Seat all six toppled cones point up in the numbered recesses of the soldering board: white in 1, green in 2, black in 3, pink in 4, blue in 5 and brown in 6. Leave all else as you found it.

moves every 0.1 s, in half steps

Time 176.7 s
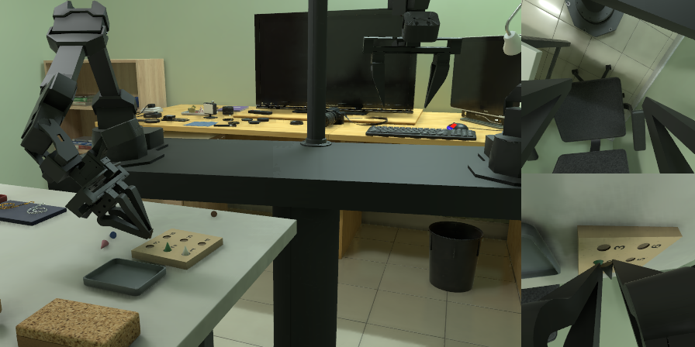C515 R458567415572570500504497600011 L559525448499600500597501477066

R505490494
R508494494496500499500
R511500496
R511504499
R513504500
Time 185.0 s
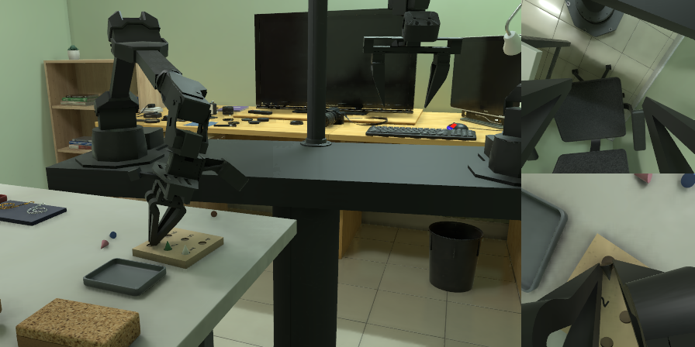C515 R457571416469595492470499595011 L559525448499600500597501477066

R505472488494500498497
R505472488
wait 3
R503440484493502489500
R501412483496506476500
R500402484501516452500
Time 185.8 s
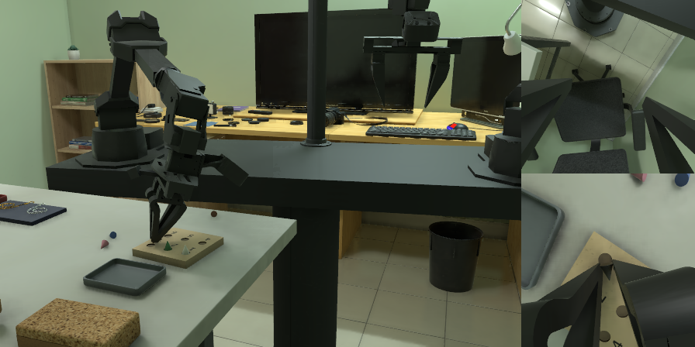C515 R457569417473596495471497596011 L559525448499600500597501477066

R498402483506528427500
R496422483509536404500
R496442486511540390500
R499460486507540391500
R501474486502538400500
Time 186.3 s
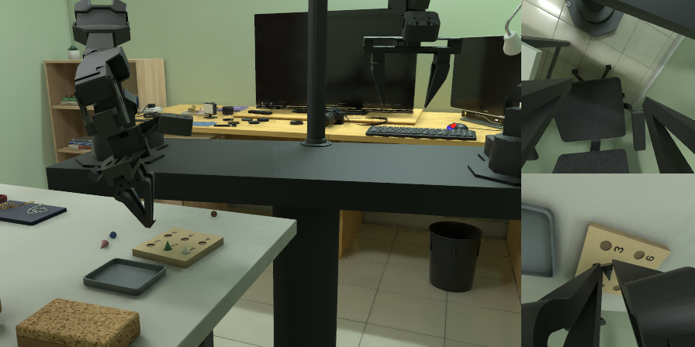C515 R457564417528596505490497600011 L559525448499600500597501477066

R506494489499532419500
R506506492498524439500
R505502494498516462500
R504498495499510479500
hold
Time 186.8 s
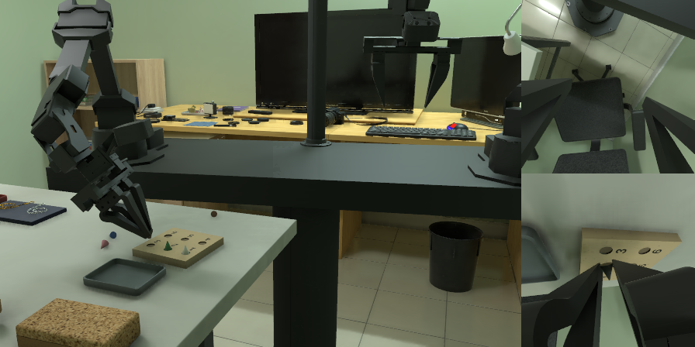C515 R457567416563577500505496600011 L559525448499600500597501477066

hold
R505492497497500497500
R510498498
R511502499
R513506500
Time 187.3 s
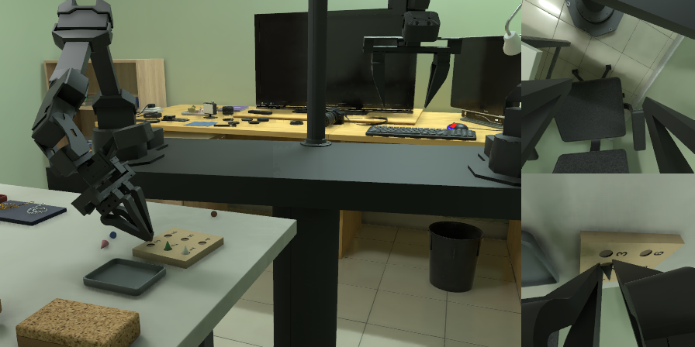C515 R458569416564577499506496600011 L559525448499600500597501477066

R513504500
R511500499
hold
R508492499
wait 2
R505478491496500499510
